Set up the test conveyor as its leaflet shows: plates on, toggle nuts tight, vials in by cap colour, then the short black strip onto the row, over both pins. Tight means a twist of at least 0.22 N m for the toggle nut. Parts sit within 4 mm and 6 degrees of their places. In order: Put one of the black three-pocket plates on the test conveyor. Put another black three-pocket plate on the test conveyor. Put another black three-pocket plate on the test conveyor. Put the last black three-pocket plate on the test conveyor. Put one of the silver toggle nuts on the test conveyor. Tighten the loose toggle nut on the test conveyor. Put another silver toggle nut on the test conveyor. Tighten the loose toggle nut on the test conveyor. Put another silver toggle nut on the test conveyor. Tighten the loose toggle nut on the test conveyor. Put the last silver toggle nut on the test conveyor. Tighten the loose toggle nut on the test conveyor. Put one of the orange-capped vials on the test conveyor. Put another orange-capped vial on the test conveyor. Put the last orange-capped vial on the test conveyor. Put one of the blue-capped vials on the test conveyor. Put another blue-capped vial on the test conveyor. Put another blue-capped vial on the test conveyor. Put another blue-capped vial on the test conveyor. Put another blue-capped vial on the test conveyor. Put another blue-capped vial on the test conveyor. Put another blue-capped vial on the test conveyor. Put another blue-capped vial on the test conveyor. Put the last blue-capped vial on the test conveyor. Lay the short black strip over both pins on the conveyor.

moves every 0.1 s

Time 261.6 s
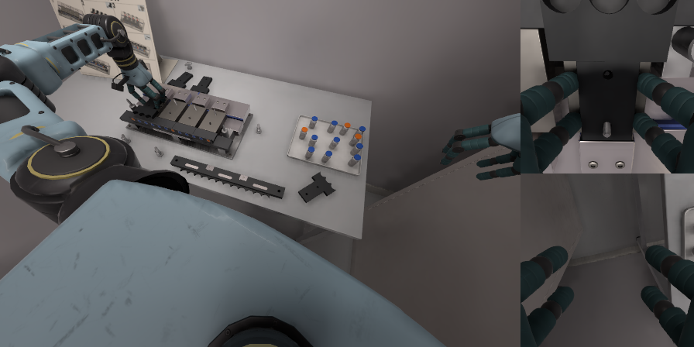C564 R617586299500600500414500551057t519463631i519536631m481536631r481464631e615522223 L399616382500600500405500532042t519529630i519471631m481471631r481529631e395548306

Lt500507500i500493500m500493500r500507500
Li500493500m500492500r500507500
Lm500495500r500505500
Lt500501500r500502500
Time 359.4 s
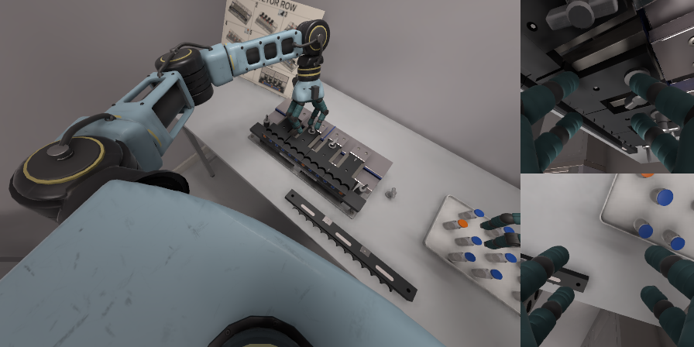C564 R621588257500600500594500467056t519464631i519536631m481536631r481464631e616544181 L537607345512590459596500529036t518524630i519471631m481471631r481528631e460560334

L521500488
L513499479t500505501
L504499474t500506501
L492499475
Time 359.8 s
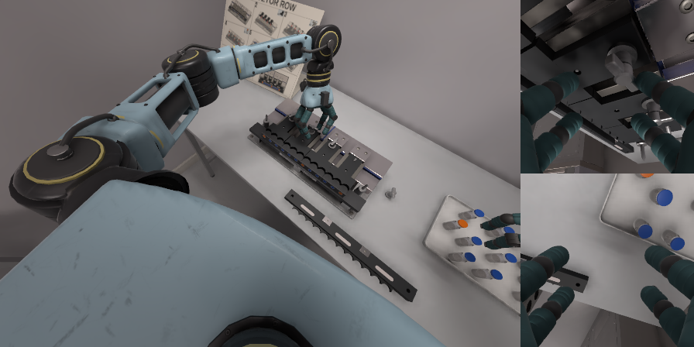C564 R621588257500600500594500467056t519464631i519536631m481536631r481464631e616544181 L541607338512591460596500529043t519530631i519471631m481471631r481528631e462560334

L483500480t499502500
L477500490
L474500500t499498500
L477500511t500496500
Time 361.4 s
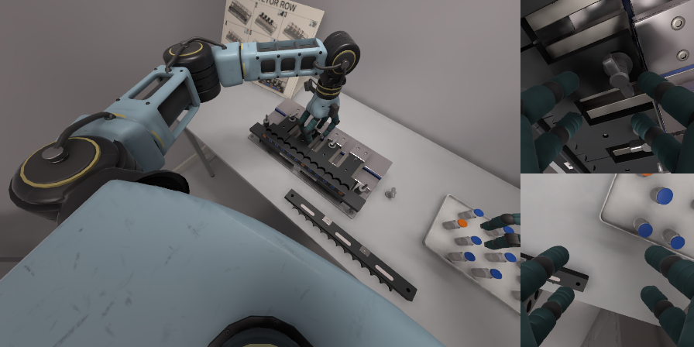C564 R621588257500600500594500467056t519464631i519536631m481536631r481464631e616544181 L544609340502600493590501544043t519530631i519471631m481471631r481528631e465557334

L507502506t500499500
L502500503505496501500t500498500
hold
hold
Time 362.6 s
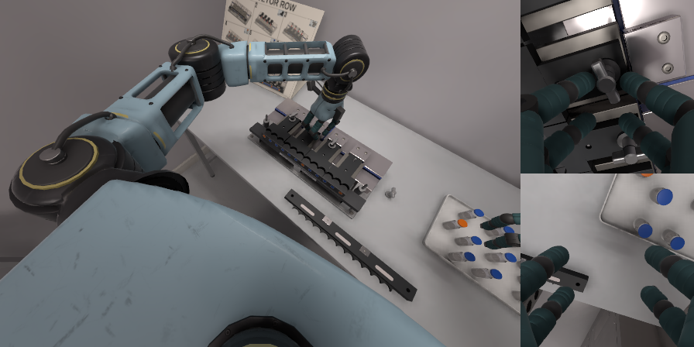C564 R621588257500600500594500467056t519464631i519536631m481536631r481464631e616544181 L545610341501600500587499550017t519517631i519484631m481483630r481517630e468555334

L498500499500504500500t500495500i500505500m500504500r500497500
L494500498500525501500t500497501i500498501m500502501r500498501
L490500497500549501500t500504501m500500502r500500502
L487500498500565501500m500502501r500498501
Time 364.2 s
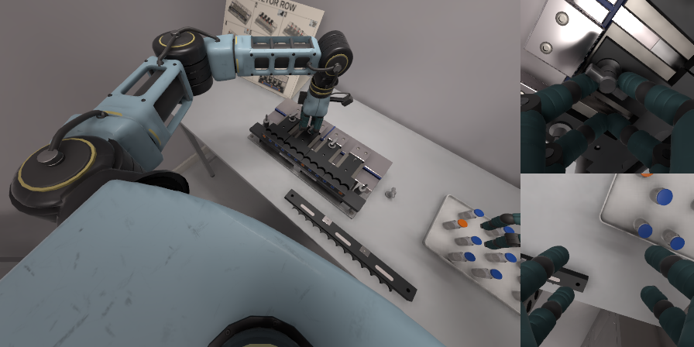C564 R621588257500600500594500467056t519464631i519536631m481536631r481464631e616544181 L538610346500600500483500401013t519515630i519486630m481495630r481506630e461553335

L500499504500529500500t499486494i500521489m500521488r500479488
L500499503500523500500t499485494i500523489m500522487r500478487
L500499502500517500500
L500499501500513500500
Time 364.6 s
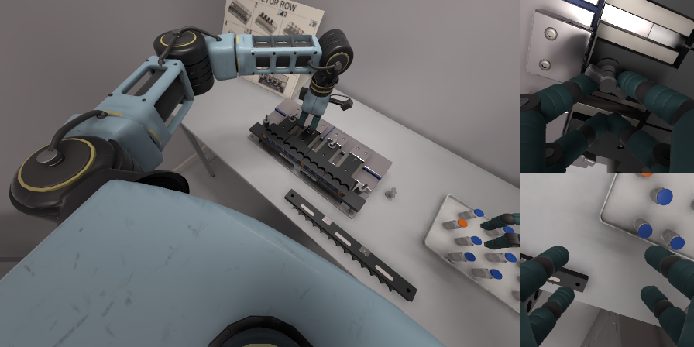C564 R621588257500600500594500466056t519464631i519536631m481536631r481464631e616544181 L538610347500600500458500409013t520515630i519486630m481495630r481506630e462553335

L499499500500500500500
hold
L498500499
hold
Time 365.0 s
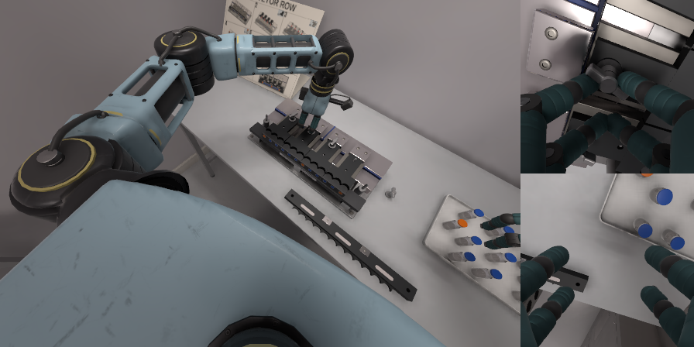C564 R621588257500600500594500467056t519464631i519536631m481536631r481464631e616544181 L538610347500600500461500408012t520515630i519487630m481495630r481506630e462553335

hold
Lt499486494i501521490m500520488r500480488
Lt499493498i500510496m500510495r500490495
Lt500501500i500499500m500499500r500501500
Lt500502500i500498500m500498500r500502500
Lt500503500i500497500m500497500r500503500
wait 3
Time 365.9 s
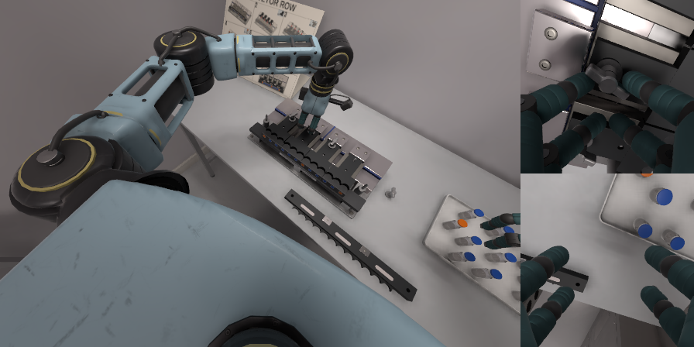C564 R621588257500600500594500467056t519464631i519536631m481536631r481464631e616544181 L538610347500600500460500408020t520519630i519483631m481492630r481509630e462553335

Rt500501500i500499500m500499500r500501500 L499499499
R496505507500492500500t500504500i500494500m500494500r500506500 L498489499
R493514518500479500500t500514497i500479496m500479496r500521496 L498475500
R488526532500463500500t500506499i500491499m500491499r500509499 L483466501500498500500
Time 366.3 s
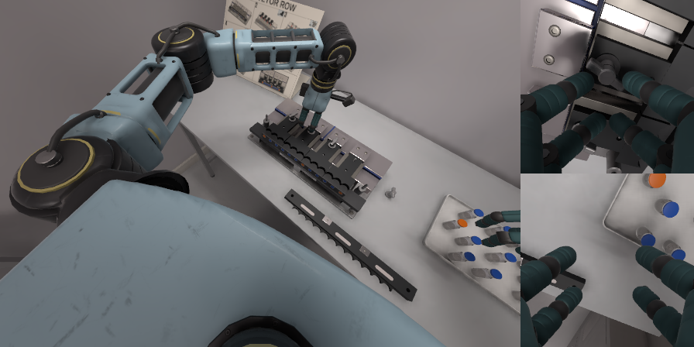C564 R620591260500600500598500480036t519472630i519525630m481525630r481475630e617544183 L538605347500600500460500408020t520519630i519482631m481492630r481510630e462552335

R484536545500448500500t500516496i500478494m500478494r500522494 L460466503500495500500t500499500i500501500m500494500r500506500
R480542554501438500500t500495502i500509502m500508502r500492502 L437473504500492500500t499498500m500492500r500507500
R478545558501433500500e508496562 L424480506500490500500i500500501m500492501r500507501
R478546559501433500500i500514503m500514503r500486503 L418485505499489500500t499500501
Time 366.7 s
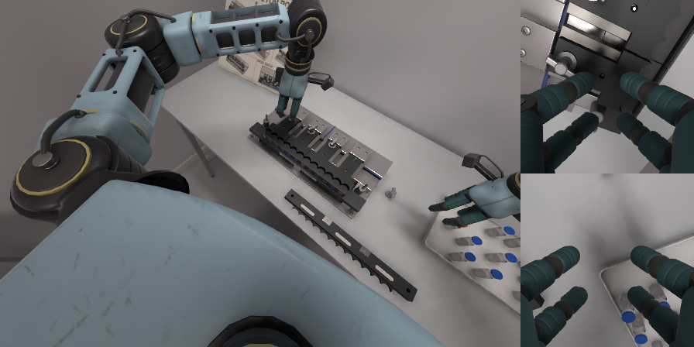C564 R613605279500600498586501550041t519470631i519528631m481527631r481473631e621542200 L517596349501600501469501405018t519517630i519483631m481484631r481516630e445547336

R480546557502433500500 L417487505499489501500i500499500e426496484
R482541549502442500500 L417488504499488501500e428493476
R486534537502455500500 L418488504499488501500m500499500r500501500
R491522523502472500500 L418488504499489501500
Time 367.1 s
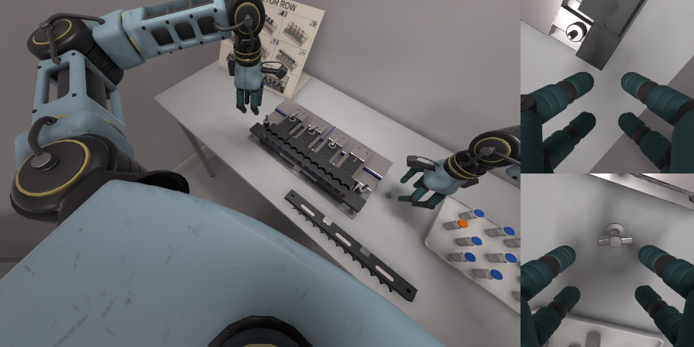C564 R608620294500600498539502592047t519469632i519531631m481531631r481469631e620543221 L489592350501600501482501402020t519518631i519482631m481482631r481518631e419546328

R495511511502486500500 L420488504499489501500
L430490503499491501500
L445492502499492501500
L465495501
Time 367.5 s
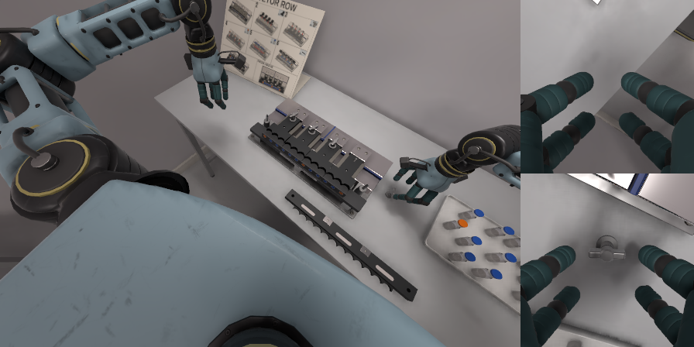C564 R608621297500600500531500595047t519469632i519531631m481531631r481469631e619545224 L467589352502600501492501400020t519518631i519482631m481482631r481518631e402546315

L482497500
hold
L498499499
hold
hold
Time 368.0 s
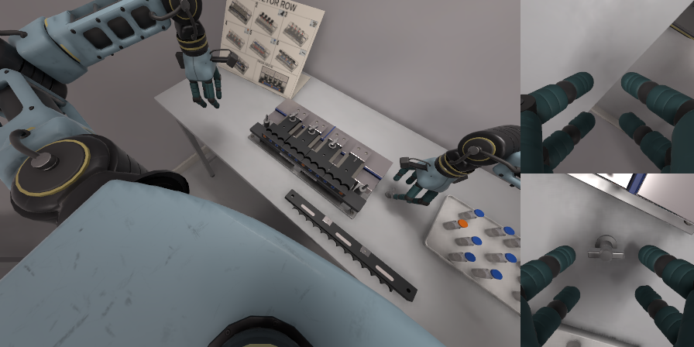C564 R608622297500600500531500595047t519469632i519531631m481531631r481469631e619545224 L464588352501600500494500400020t519518631i519482631m481482631r481518631e399546312

R503504498500501500500
R507510496500504500500
R509515495500505500500
R508516495
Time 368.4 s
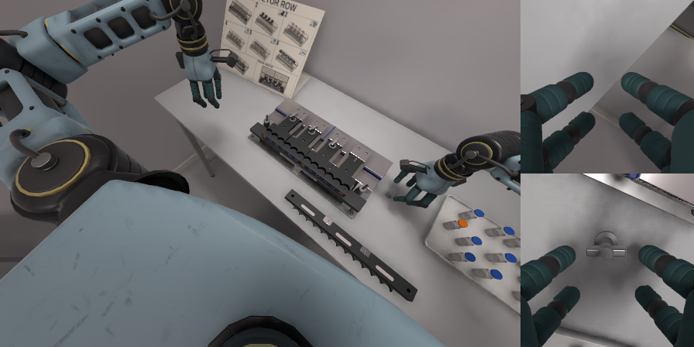C564 R610625296500600500535500594047t519469632i519531631m481531631r481469631e619546223 L464588352501600500494500400020t519518631i519482631m481482631r481518631e399546312

R505515496501503499500
R502514497
R500510498
R500505499500500500500
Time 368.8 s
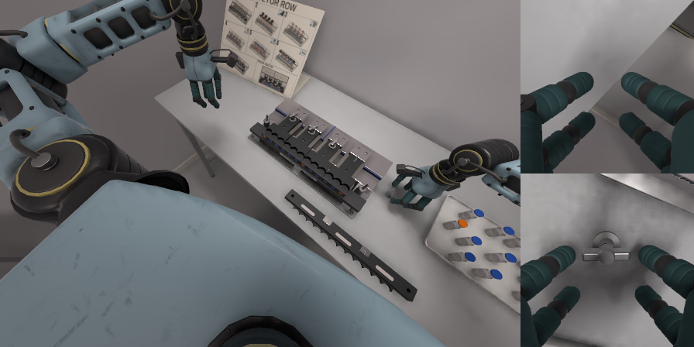C564 R611630295500600500537500593047t519469632i519531631m481531631r481469631e619548223 L464588352501600500494500400020t519518631i519482631m481482631r481518631e399546312

R500502499
hold
hold
Rt500508500i500493500m500493500r500507500
Rt500502500i500497500m500497500r500503500
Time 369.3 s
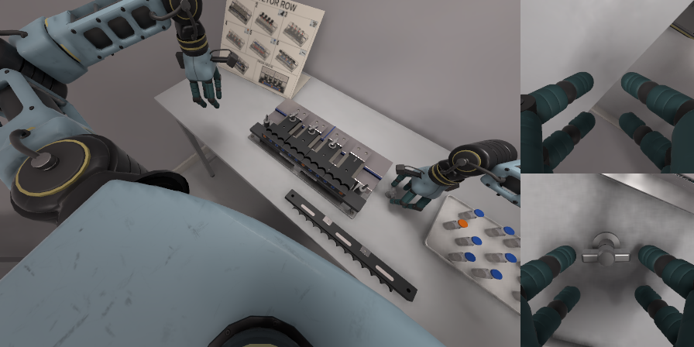C564 R611630295500600500537500593044t519470632i519530631m481530631r481470631e619548224 L464588352500600500494500400020t519518631i519482631m481482631r481518631e399546312

Rt500507498i500490498m500490498r500510498
Rt500506500i500495500m500495500r500505500
Rt500505500i500495500m500495500r500504500
Rt500499501i500501501m500496501r500503501
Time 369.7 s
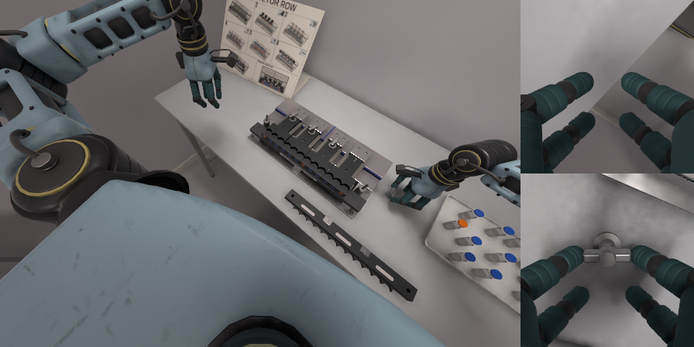C564 R611630295500600500537500593033t519476632i519525631m481523631r481477631e619548224 L464588352501600500494500400020t519518631i519482631m481482631r481518631e399546312

Rt500504499i500493499m500495499r500505499
Rt500509497i500485496m500488496r500512496
Rt500514495i500479492m500483493r500517493
Ri500480493m500487495
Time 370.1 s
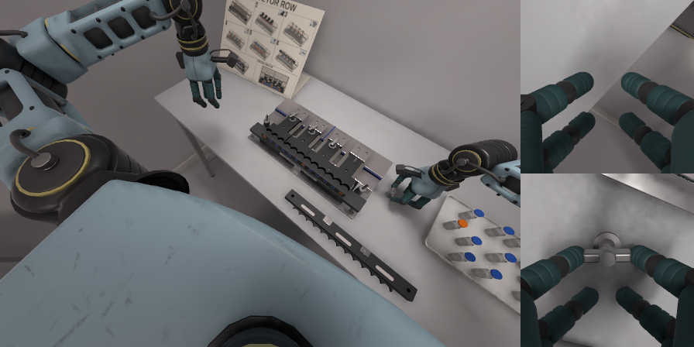C564 R611630295500600500537500593031t519477631i519524631m481512628r481488628e619548224 L464588352500600500494500400020t519518631i519482631m481482631r481518631e399546312

Rt500515496i500478493m500491497r500510497
Rt500514496i500478492r500504499
hold
Ri500479493m500497499
Rt500512497i500481494m500499500r500501500
Ri500482494
R499496499t500511497i500483495m500501500r500499501
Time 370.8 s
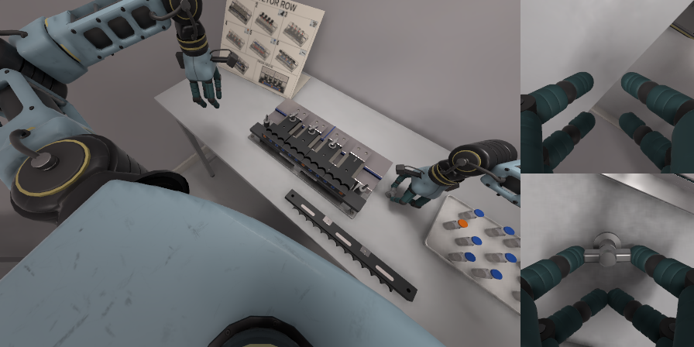C564 R611630295500600500537500593030t519477631i519524631m481507627r481493626e619548224 L464588352500600500494500400020t519518631i519482631m481482631r481518631e399546312

R497483501500499500500
R493468504500498500500t500510497i500484495m500502500r500498500
R482453511500496500500t500509498i500485496m500502501r500498501
R469446519500494500500
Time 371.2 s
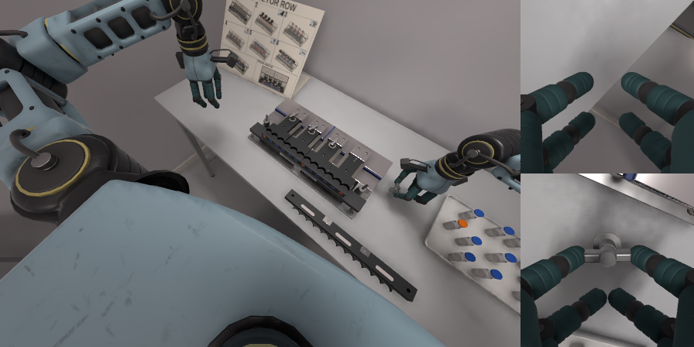C564 R608621297500600500535500594031t519477631i519524631m481509627r481491627e619545224 L464588352500600500494500400020t519518631i519482631m481482631r481518631e399546312

R455451529500490500500t500510497i500483495m500499500r500501500
R445461536500488500500
R440471540500487500500i500484495m500499499r500501499
R442479539500487500500i500485495m500501500r500499500
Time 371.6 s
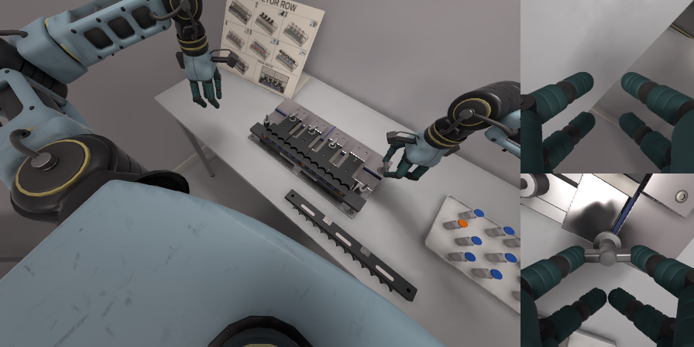C564 R591606308501600500522500597031t519477631i519524631m481508627r481492627e614540236 L464588352500600500494500400020t519518631i519482631m481482631r481518631e399546312

R453490530500490500500t500509498
R468500519500493500500
R484504508t500510497i500483495m500499500r500501500
hold
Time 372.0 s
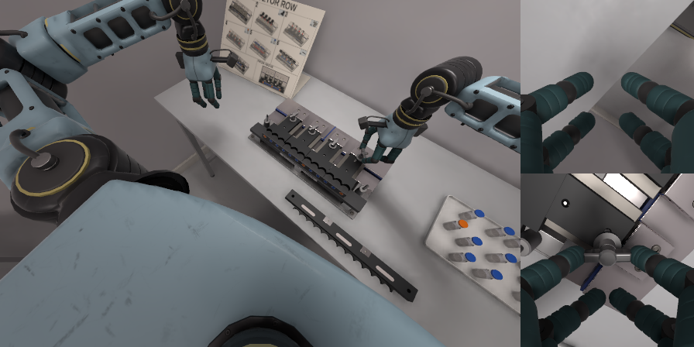C564 R578605317501600499513501599031t519477631i519524631m481509627r481491627e608540247 L464588352501600500494500400020t519518631i519482631m481482631r481518631e400546312

hold
hold
hold
R500499499i500484495m500501500r500499500
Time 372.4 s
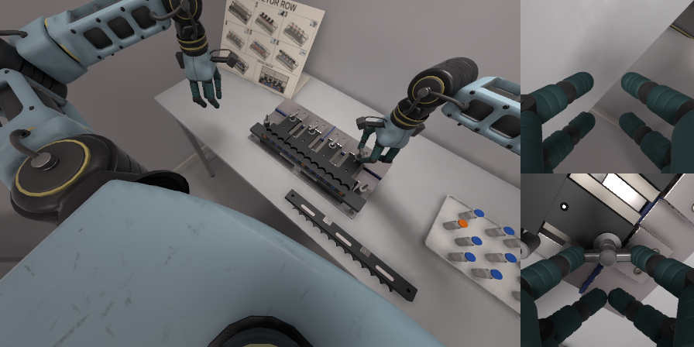C564 R578605317501600500513500599031t519477631i519524631m481508627r481492627e608540247 L464588352501600500494500400020t519518631i519482631m481482631r481518631e399546312

Rt500509498i500485496
R501499499m500502501r500498501
hold
Ri500484495m500501500
R501499498
Ri500485496
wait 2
R499500499
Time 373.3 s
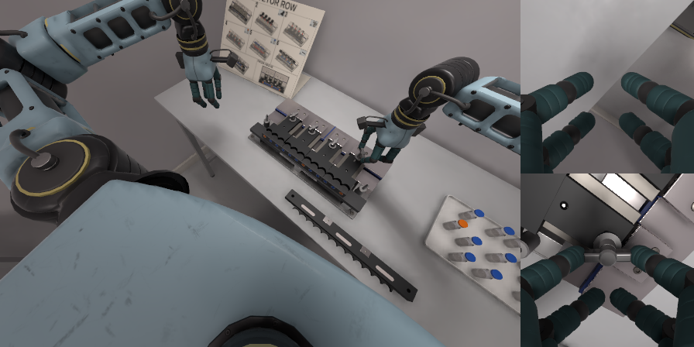C564 R578605317501600500513500599031t519477631i519524631m481510627r481490628e608540247 L464588352501600500494500400020t519518631i519482631m481482631r481518631e399546312

R498500498
R497501498
R498502498
R499504499
